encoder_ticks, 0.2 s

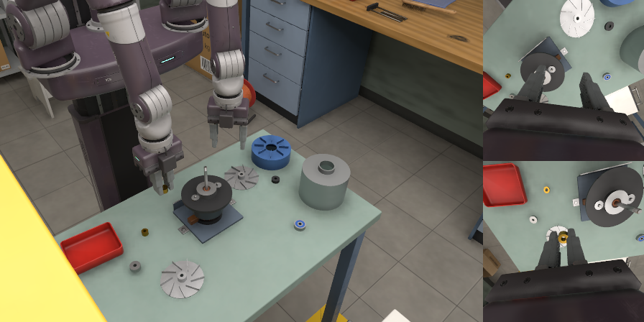R joints -12 29 34 98 1 18 10, 406 -118 208, -1 1 -100, 0 100 1, 17. L joints -17 30 28 108 -2 14 -26, 378 94 212, 0 1 -100, 71 70 1, 61. Torso joints 877. Base. Camera 1041 -425 886, -57 49 -66, 64 77 2
1917,2381,2438,3167,2060,2256,2166,17,1854,2394,2367,3275,2020,2207,1753,61,877,0,0,2048

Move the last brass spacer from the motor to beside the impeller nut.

1973,2444,2458,3130,2038,2210,2130,0,1770,2431,2343,3218,2051,2249,1805,67,877,0,0,2048
